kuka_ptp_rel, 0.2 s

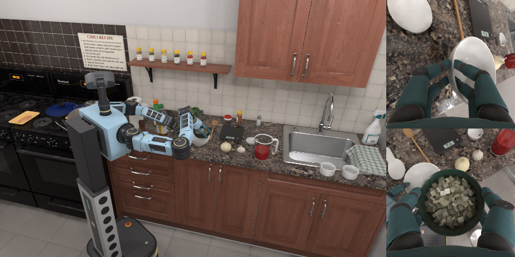R joints 93 73 -83 119 -111 74 -41, 537 -293 208, 58 0 -82, 0 -100 -1, 104, tips 19 -59 132, 19 61 131, -19 57 132, -19 -55 132. L joints 77 -1 -93 73 -144 64 28, 591 -130 77, 68 -20 -71, 29 -81 51, 0, tips 18 9 130, 19 -4 129, -19 -8 129, -19 6 130. Torso joints 764. Base. Camera -610 -1386 1161, 60 61 -51, 71 -70 0

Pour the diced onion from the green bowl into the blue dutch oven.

R: PTP_REL {A1 -0.02, A2 0.03, A3 0.00, A4 -0.03, A5 0.02, A6 -0.05, A7 -0.05}
R: GRIP(89.2)
R: SET_middle({middle_x 0.0, middle_y 0.0, middle_z 1.0})
L: PTP_REL {A1 -1.32, A2 -0.36, A3 -0.86, A4 -1.24, A5 -1.25, A6 -1.29, A7 0.61}
